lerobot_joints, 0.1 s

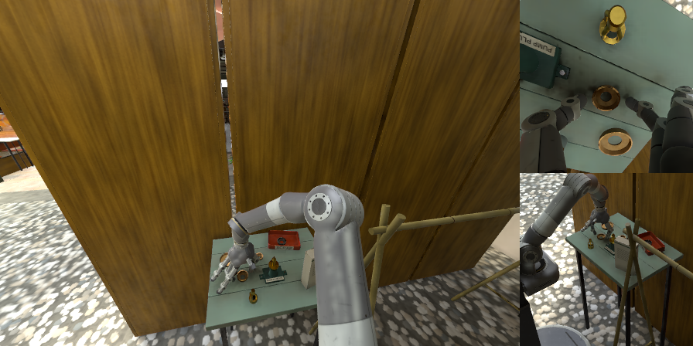R joints 21 40 46 106 -51 57 -84, 568 142 28, -1 2 -100, -37 93 3, 67, tips 0 -46 176, 30 117 163, 0 44 178, -30 125 157. Torso joints 752. Base. Camera 32 143 776, 90 -14 -42, -15 -99 0
{"j1.pos": 20.5, "j2.pos": 40.4, "j3.pos": 45.8, "j4.pos": 106.3, "j5.pos": -51.0, "j6.pos": 57.4, "j7.pos": -84.4, "grip.pos": 44, "thumb_x.pos": 0.0, "thumb_y.pos": -46.2, "thumb_z.pos": 175.6, "index_x.pos": 30.3, "index_y.pos": 117.3, "index_z.pos": 163.4, "middle_x.pos": 0.0, "middle_y.pos": 44.3, "middle_z.pos": 178.0, "ring_x.pos": -30.3, "ring_y.pos": 124.8, "ring_z.pos": 156.8, "t1.pos": 752.1, "forward.pos": 0.0, "left.pos": 0.0, "turn_left.pos": 0.0}

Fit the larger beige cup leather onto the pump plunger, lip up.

{"j1.pos": 20.3, "j2.pos": 40.8, "j3.pos": 45.3, "j4.pos": 106.6, "j5.pos": -51.2, "j6.pos": 56.6, "j7.pos": -83.5, "grip.pos": 45, "thumb_x.pos": 0.0, "thumb_y.pos": -47.2, "thumb_z.pos": 175.6, "index_x.pos": 30.3, "index_y.pos": 124.9, "index_z.pos": 156.9, "middle_x.pos": 0.0, "middle_y.pos": 45.1, "middle_z.pos": 178.0, "ring_x.pos": -30.3, "ring_y.pos": 124.7, "ring_z.pos": 157.2, "t1.pos": 752.1, "forward.pos": 0.0, "left.pos": 0.0, "turn_left.pos": 0.0}
